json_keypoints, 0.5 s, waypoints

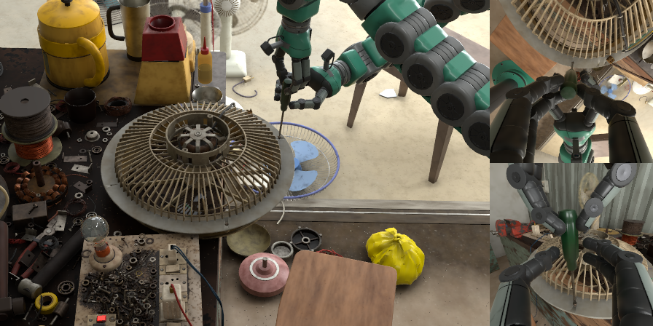R 773 -60 181, 50 86 1, 86 -50 6, 31, tips 0 -25 146, 12 23 147, -12 24 146. L 774 -56 225, 4 1 -100, 80 -60 3, 11, tips 0 14 144, 12 -17 146, -12 -11 145. Camera 435 1195 1163, 24 -70 -67, -94 -35 3
{"right": {"points": [712.8, -163.4, 179.6, 751.1, -46.8, 179.5, 795.1, -72.5, 182.5], "thumb": [0.0, -24.6, 145.6], "index": [11.5, 23.5, 146.9], "middle": [-11.5, 23.6, 146.3]}, "left": {"points": [769.2, -57.0, 344.9, 786.3, -65.1, 225.4, 761.6, -46.7, 224.6], "thumb": [0.0, 13.9, 144.1], "index": [11.5, -16.8, 146.0], "middle": [-11.5, -11.4, 145.4]}}

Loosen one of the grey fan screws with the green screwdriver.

{"right": {"points": [713.1, -162.9, 180.3, 762.2, -52.8, 180.5, 783.1, -64.7, 181.7], "thumb": [0.0, -6.8, 141.0], "index": [11.5, 7.9, 143.4], "middle": [-11.5, 11.2, 143.8]}, "left": {"points": [769.3, -56.4, 343.9, 782.0, -61.5, 224.3, 766.1, -49.4, 223.7], "thumb": [0.0, -10.5, 131.3], "index": [11.5, 9.2, 133.0], "middle": [-11.5, 0.5, 140.4]}}
